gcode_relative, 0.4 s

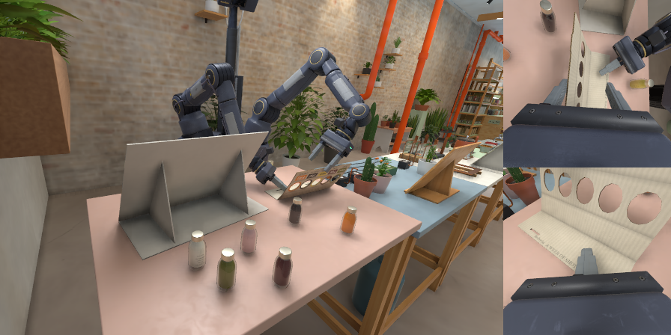R 409 284 17, 25 81 -53, 96 -29 0, 0. L 450 393 148, 12 -55 -82, -82 -53 24, 73. Base. Camera 1294 114 403, -94 3 -33, 0 100 9

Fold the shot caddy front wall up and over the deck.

T2 G91 G1 X-14.3 Y-9.1 Z-1.7 A4.2 B-6.7 C-0.1 S72.2
